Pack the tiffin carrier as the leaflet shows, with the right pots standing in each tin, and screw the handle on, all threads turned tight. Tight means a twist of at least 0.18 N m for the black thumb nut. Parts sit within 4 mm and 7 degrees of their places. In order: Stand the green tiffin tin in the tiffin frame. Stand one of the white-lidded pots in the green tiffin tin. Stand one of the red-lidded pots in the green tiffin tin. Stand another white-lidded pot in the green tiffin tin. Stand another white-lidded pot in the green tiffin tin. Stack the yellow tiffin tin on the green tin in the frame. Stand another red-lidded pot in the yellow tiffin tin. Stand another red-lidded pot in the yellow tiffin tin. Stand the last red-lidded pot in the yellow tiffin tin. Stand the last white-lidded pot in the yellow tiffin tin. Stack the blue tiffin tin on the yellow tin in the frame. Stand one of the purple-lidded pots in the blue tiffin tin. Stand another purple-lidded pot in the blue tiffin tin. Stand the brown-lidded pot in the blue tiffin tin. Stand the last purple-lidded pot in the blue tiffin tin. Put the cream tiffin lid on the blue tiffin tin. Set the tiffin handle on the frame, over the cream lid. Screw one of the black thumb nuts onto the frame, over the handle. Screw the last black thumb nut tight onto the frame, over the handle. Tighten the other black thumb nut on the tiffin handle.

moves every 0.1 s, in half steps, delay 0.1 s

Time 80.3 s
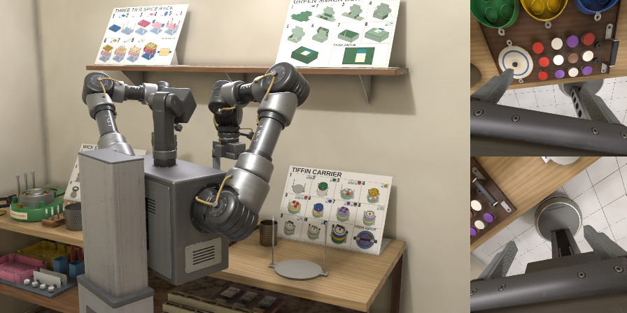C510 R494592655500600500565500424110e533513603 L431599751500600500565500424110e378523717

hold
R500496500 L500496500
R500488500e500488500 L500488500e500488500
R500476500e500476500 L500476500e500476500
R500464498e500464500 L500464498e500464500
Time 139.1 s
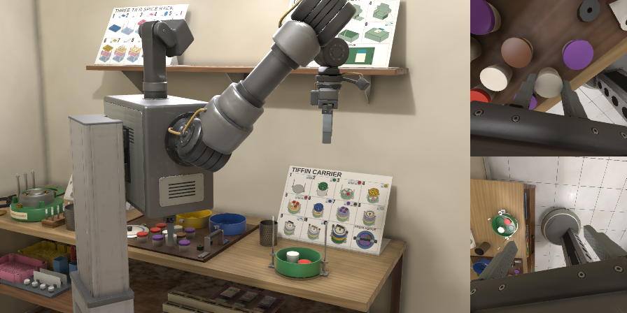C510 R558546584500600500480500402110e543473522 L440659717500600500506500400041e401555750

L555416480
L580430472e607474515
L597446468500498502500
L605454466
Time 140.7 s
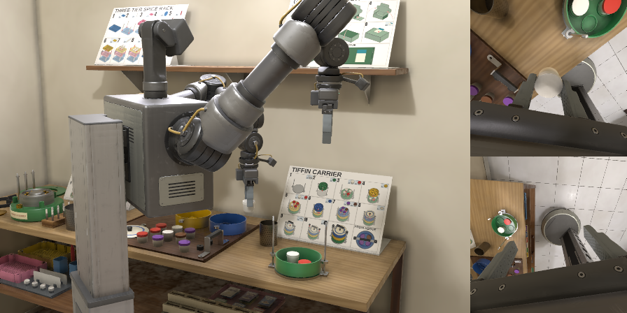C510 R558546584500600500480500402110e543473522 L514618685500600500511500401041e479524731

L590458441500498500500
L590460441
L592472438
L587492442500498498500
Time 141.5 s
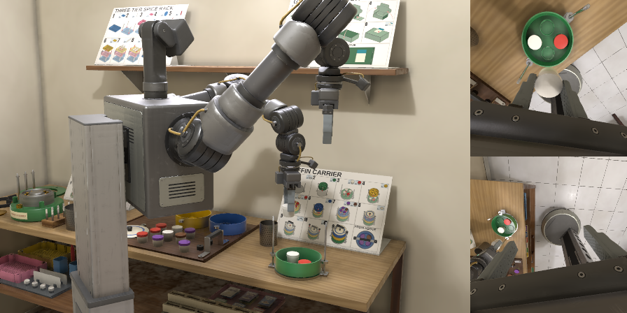C510 R558546584500600500480500402110e543473522 L544620664500600500513500401041e501524703

L497620503
L496620501
L498616499
L498612500
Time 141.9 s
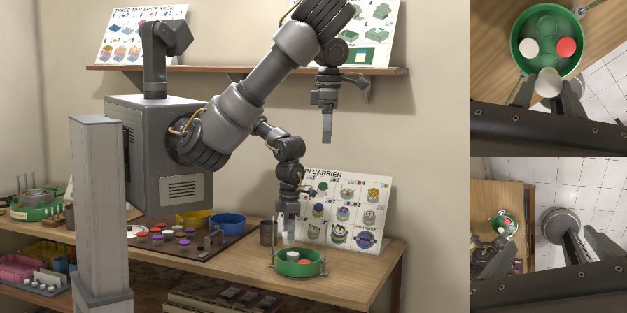C510 R558546584500600500480500402110e543473522 L544644665500600499513499401041e504542701

L499592502
L499568502
L499540502
L498526500
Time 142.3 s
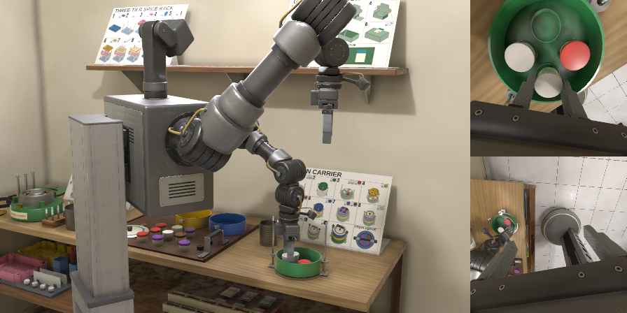C510 R558546584500600500480500402110e543473522 L544661665500600499513499401041e505556698

L498514499
hold
L500500500
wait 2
L500500500500500500510
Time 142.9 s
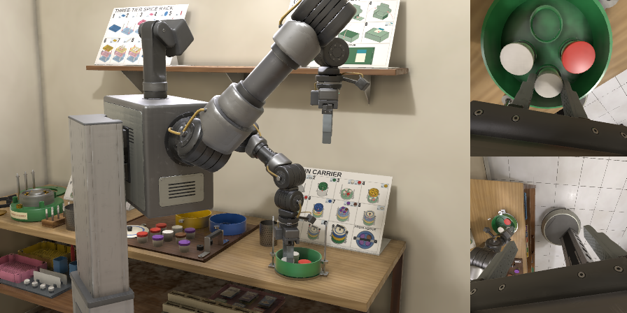C510 R558546584500600500480500402110e543473522 L543663665500600499513499401041e505559698

hold
hold
hold
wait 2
L500490500
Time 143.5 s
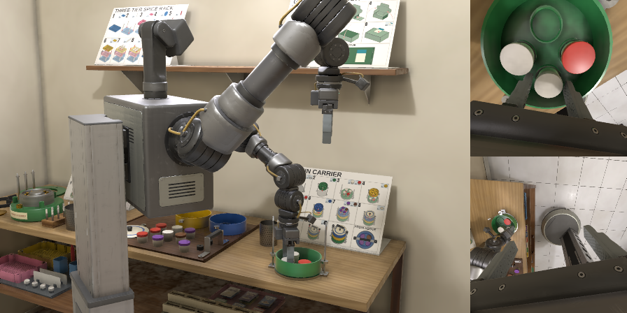C510 R558546584500600500480500402110e543473522 L543663665500600500513499401051e505559698

L500476500
L500450500e502458510
L498422500e503440514
L499400502e502422516
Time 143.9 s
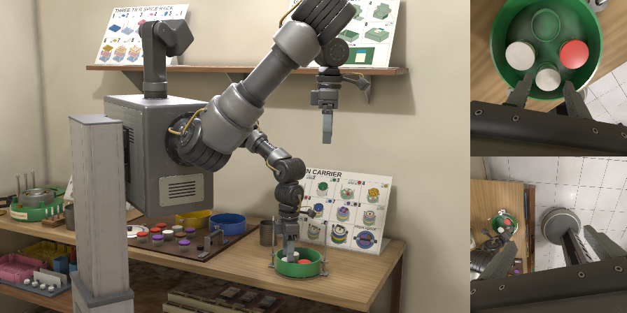C510 R558546584500600500480500402110e543473522 L543659665500600499513499401051e505555699

L500390500e496420517
L496388501500500502500
L493386506
L480400517
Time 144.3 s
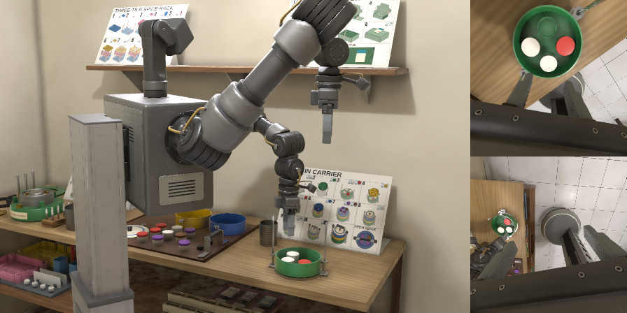C510 R558546584500600500480500402110e543472522 L543637665501600500513500401051e504539703

L458418537
L435452555e448458566
L422486569e440478575
L415514574
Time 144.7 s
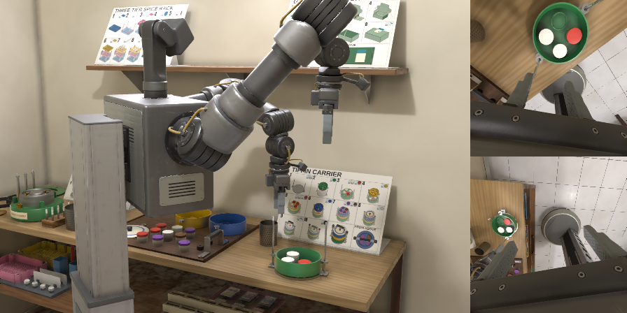C510 R558546584500600500480500402110e543473522 L534620673500600500513500401051e497527712

L417524572
L416530570
L416530570
L416530570
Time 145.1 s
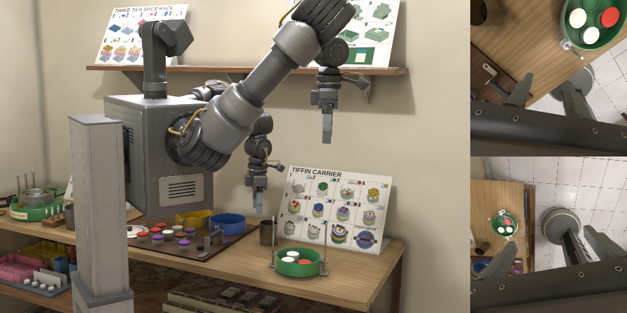C510 R558546584500600500480500402110e543473522 L517625688500600500513500401051e483529728

L417528572e419514557
L417530572500500500503
L416528570
L414530571
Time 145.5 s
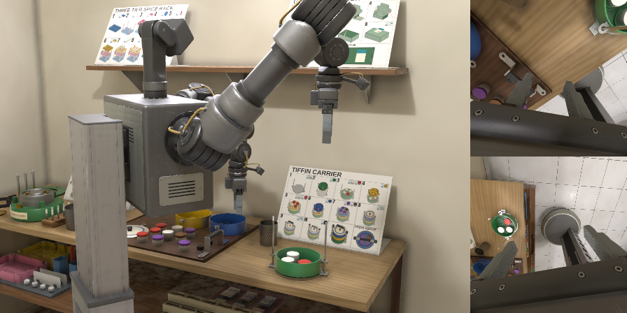C510 R558546584500600500480500402110e543473522 L500631703500600500513500401054e466533741

L417528572
L417530572
L418528570e395516526
L416528570e392510521
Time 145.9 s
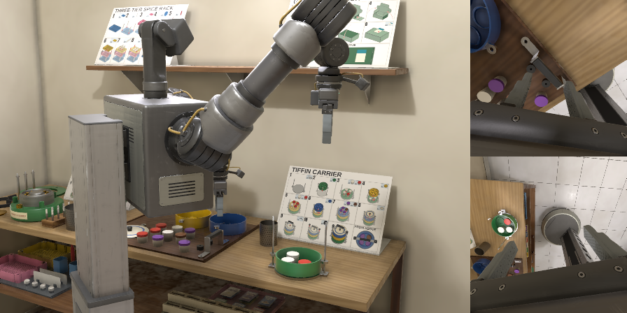C510 R558546584500600500480500402110e543473522 L483637717500600499513499401054e444538750

Re498500500 L419528572502502500500e390516513
L416530570e385524508
L417530572
L417528572
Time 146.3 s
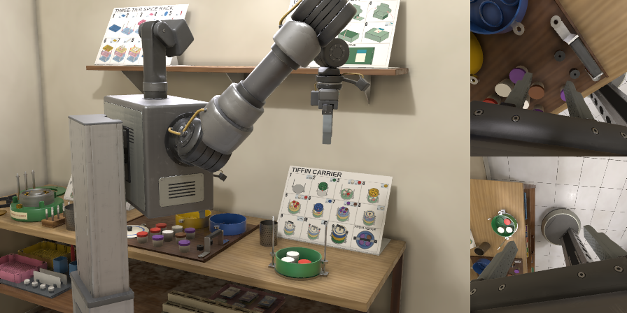C510 R558546584500600500480500402110e543473522 L466643731500600500512500401054e421542753

L415530573
L418530570
L422532567
L439532552
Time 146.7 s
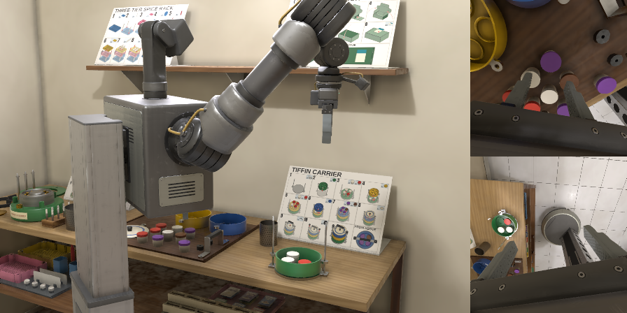C510 R558546584500600500480500402110e543473522 L449649746500600500512500401054e400545751

L463532532
L485524514
hold
L500502500
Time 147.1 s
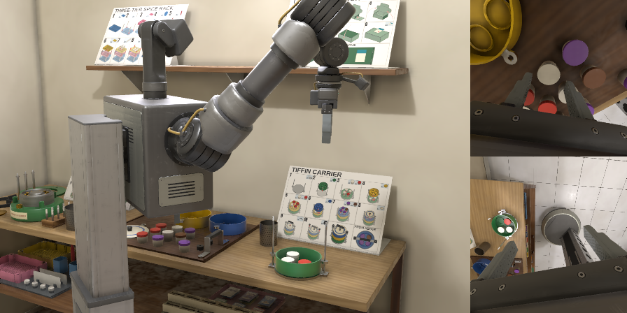C510 R558546584500600500480500402110e543473522 L442655752500600500512500401054e394547749

L500500500500500500500
hold
hold
L502508500
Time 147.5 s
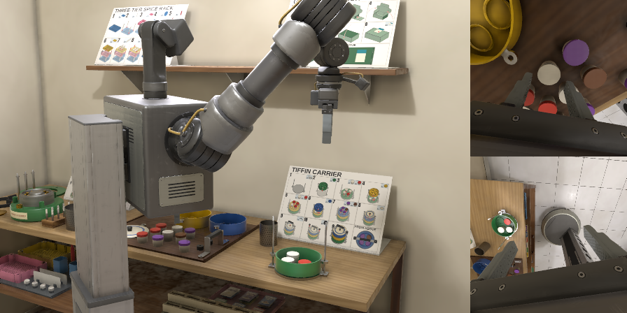C510 R558546584500600500480500402110e543473522 L442655752500600500512500401054e394547749

L502518500
L500532498
L500540498e515518502
L500536500e513522501
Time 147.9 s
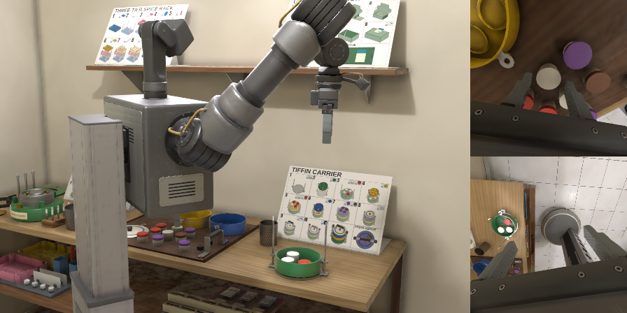C510 R558546584500600500480500402110e543473522 L442660752500600500512500401054e396548750

L500526500
L500514500
hold
hold
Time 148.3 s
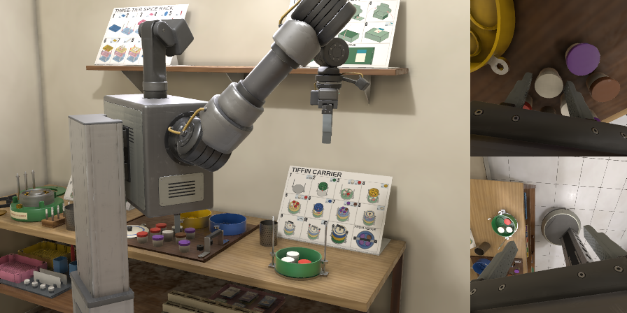C510 R558546584500600500480500402110e543473522 L442664752500600500512500401054e398551750

L498498499500500500460
L498500499500500500460
L500500500500500500460
L500500500500500500460
L500500500500500500490
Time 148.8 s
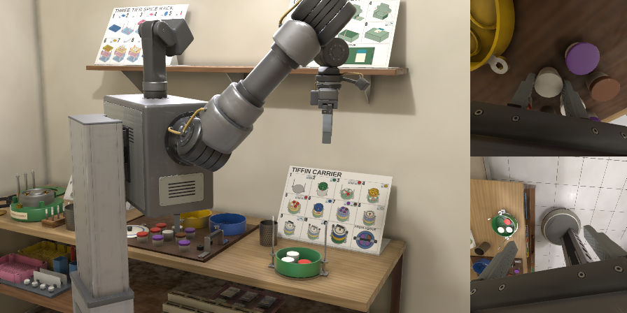C510 R558546584500600500480500402110e543473522 L442664752500600500512500401042e398551750

L500500500500500500490
L500496500500500500490
L500482500
L502464500
L505432497
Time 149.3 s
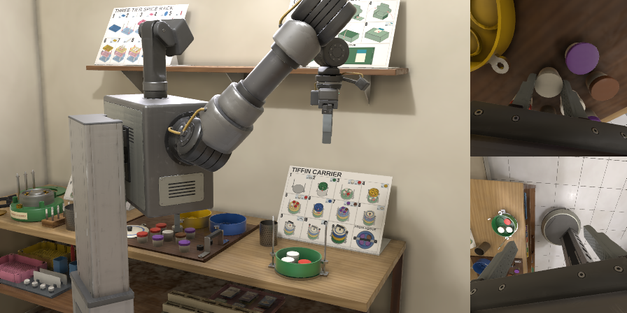C510 R558546584500600500480500402110e543473522 L442664752500600500512500401041e397551750

L514410490
L544414477
L573440461
L597468451e594492522
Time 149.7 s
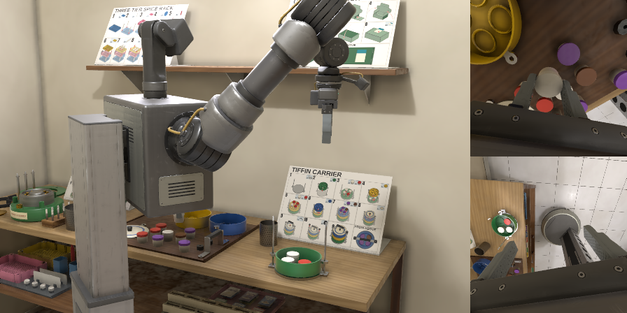C510 R558546584500600500480500402110e543473522 L444649751501600500512500401041e393547749

L602488448e612492520
L606496447e619496514
L602496446
L602496444
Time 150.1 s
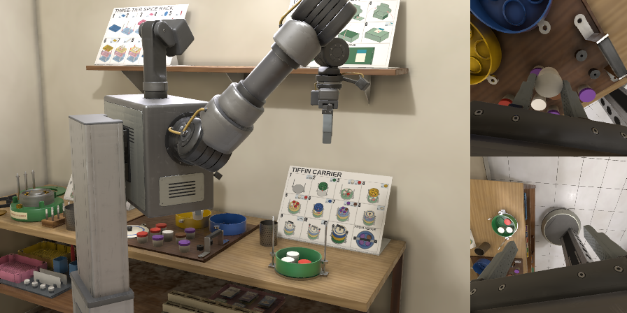C510 R558546584500600500480500402110e543473522 L466644740500600500512500401041e414546753

L603496444
L603496444
L605496441
L601496440
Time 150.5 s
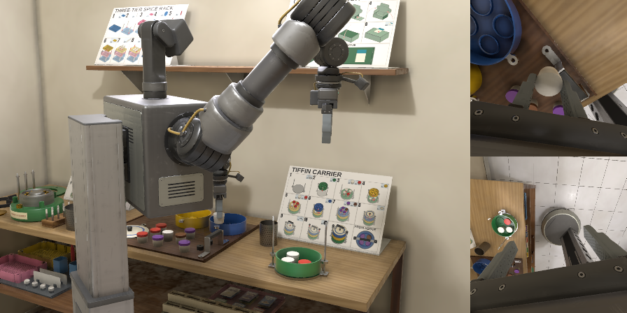C510 R558546584500600500480500402110e543473522 L487643728500600500512500401041e438547751

L598496439e610500462
L599496434e610500454
L597496433e605500449
L594496431e596500445
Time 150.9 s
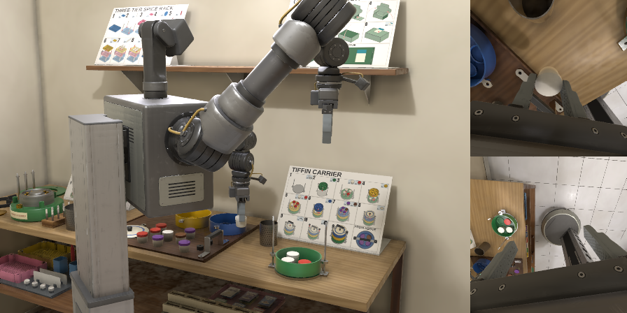C510 R558546584500600500480500402110e543472522 L508642716500600500512500401041e461547744

L592496432
L594494429
L591496426
L591496426e585498419
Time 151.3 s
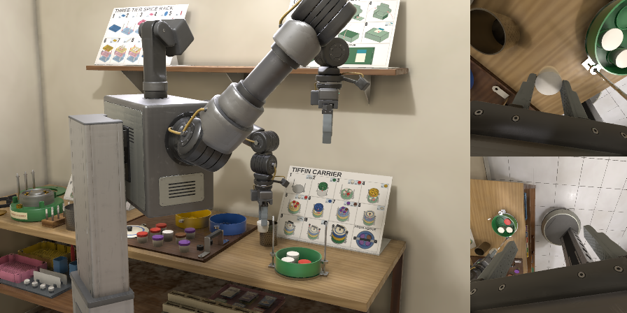C510 R558546584500600500480500402110e543473522 L527642702500600500512500401041e480548731

L590496424e585486411
L591494426e579484404
L589498427e570498400
L588510429e566512391
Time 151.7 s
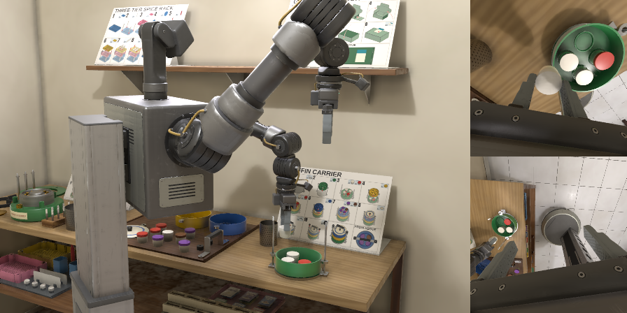C510 R558546584500600500480500402110e542473522 L543641688500600500512500401041e497546713

L579534435
L555564456
L527592477
L509586494
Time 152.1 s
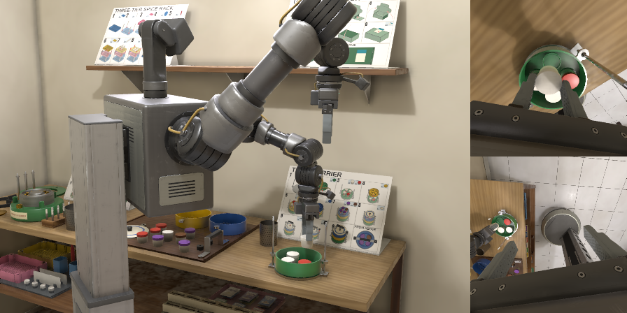C510 R558546584500600500480500402110e543472522 L561647673499600500512500401041e508552691

L500564502
L497544505
L498528500
L500514500
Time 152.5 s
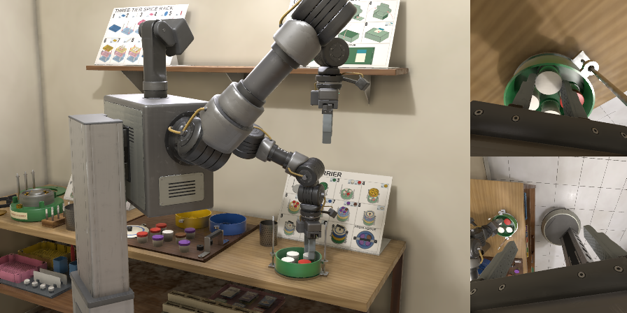C510 R558546584500600500480500402110e543473522 L562661673500600500512500401041e509563684

hold
hold
hold
hold
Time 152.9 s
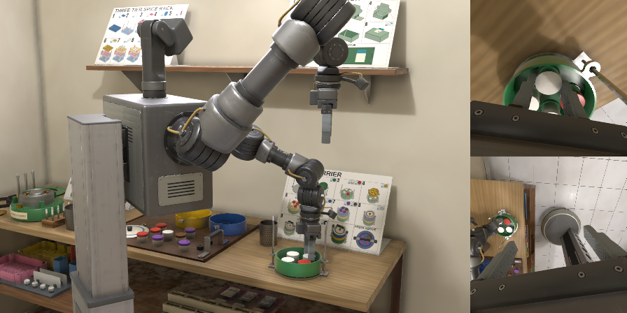C510 R558546584500600500480500402110e543473522 L562662673500600500512500401041e509564683

L500508500
L502504501
L502508501
L502512501
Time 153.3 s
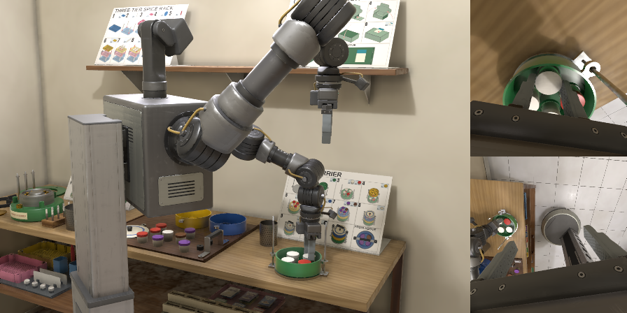C510 R558546584500600500480500402110e543473522 L562662673500600500512500401041e509564683

hold
L502514501
hold
hold
L502506500
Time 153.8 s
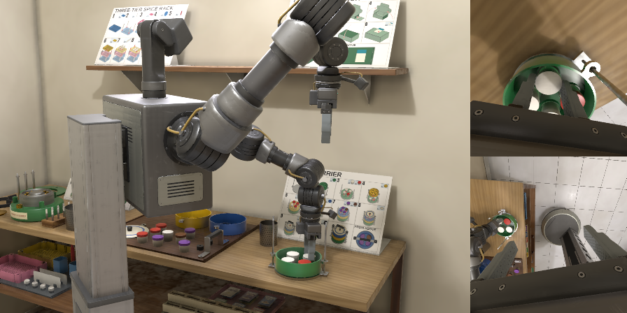C510 R557546584500600500480500402110e543473522 L562662673500600500512500401041e509564682

L500502500500500500510
L500500500
hold
hold
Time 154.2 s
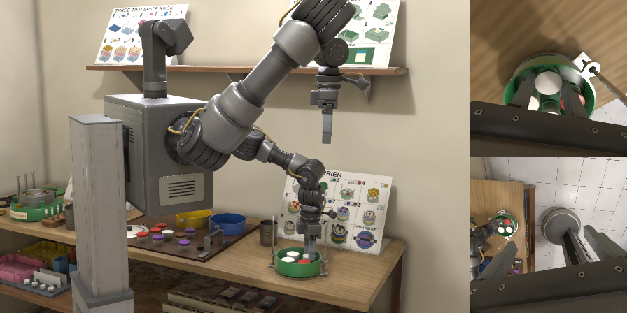C510 R558546584500600500480500402110e543473522 L562662673500600500512500401051e509564683

L498496500
L498484500
L499466502
L490440511
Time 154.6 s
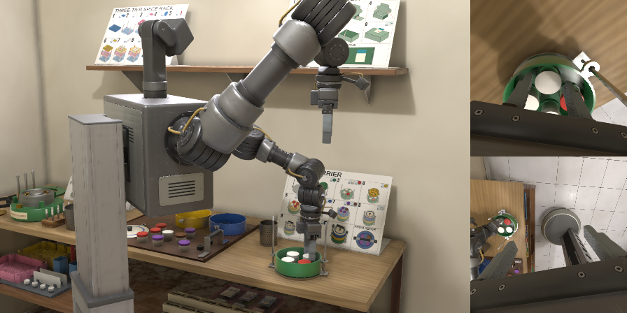C510 R558546584500600500480500402110e543473522 L562661673500600500512500401051e509563684

L479420522500498500497
L457422542
L437444561498496500500
L424470574e444468608
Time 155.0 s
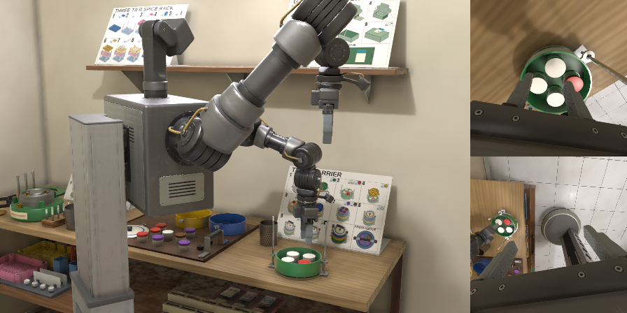C510 R558546584500600500480500402110e543473522 L558647677500600500513500401048e506553697

L419490580500496502495e440482597
L416502578500496502500e434492591
L419506580
L418506578498496500500
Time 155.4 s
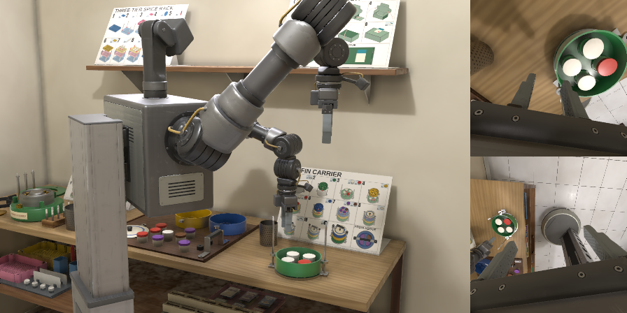C510 R558546584500600500480500402110e543473522 L542643692500600501516500401043e493548718

L416506578498496500495
L419504580500496500500
L419504580500496502500
L419506580500496502500e419494555
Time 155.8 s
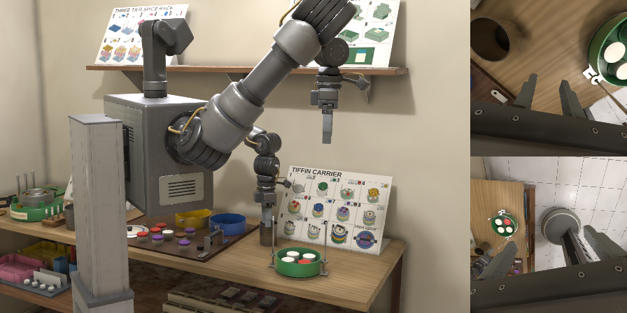C510 R558546584500600500480500402110e543472522 L526644708501600500518500402038e477549734

Re498502500 L418506576500496502496e415490550
L418504578500496500500e410492545
L420502577500496500497e409490539
L416508578500496500500
